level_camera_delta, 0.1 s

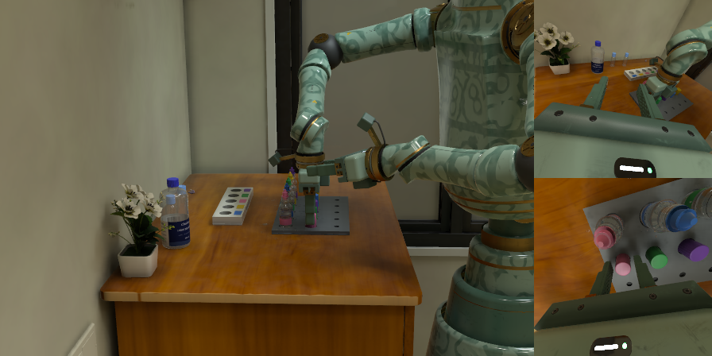R 92 485 1513, 1 100 0, 11 0 99, 38. L 104 322 1322, -76 21 62, 63 1 77, 52. Base. Camera 520, -1 25 97, 100 2 0

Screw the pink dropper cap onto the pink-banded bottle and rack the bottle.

R500499501500500500480 L500500500 B500500500
